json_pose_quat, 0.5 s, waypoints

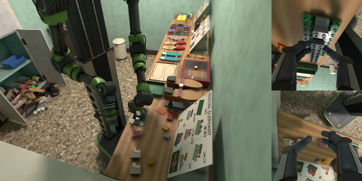R 322 -249 143, 0 0 -100, -77 64 0, 24, tips 0 -21 145, 12 20 146, -12 20 147. L 299 -33 50, -12 29 -95, -87 -50 -5, 25, tips 0 22 144, 12 -19 146, -12 -21 146. Base. Camera 803 -517 869, -54 52 -66, 74 67 -8
{"right": {"position": [0.322, -0.249, 0.143], "rotation": [0.001, 0.422, -0.906, 0.001], "gripper": 0.024, "thumb": [0.000, -0.021, 0.145], "index": [0.012, 0.020, 0.146], "middle": [-0.012, 0.020, 0.147]}, "left": {"position": [0.299, -0.033, 0.050], "rotation": [0.098, -0.856, 0.491, 0.125], "gripper": 0.025, "thumb": [0.000, 0.022, 0.144], "index": [0.012, -0.019, 0.146], "middle": [-0.012, -0.021, 0.146]}, "base": [0.000, 0.000, 0.000]}

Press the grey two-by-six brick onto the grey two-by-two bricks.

{"right": {"position": [0.323, -0.249, 0.143], "gripper": 0.025, "index": [0.012, 0.019, 0.146], "middle": [-0.012, 0.021, 0.147]}, "left": {"position": [0.300, -0.032, 0.063], "rotation": [0.098, -0.856, 0.492, 0.124], "gripper": 0.036, "thumb": [0.000, 0.027, 0.145], "index": [0.012, -0.025, 0.147], "middle": [-0.012, -0.027, 0.147]}}
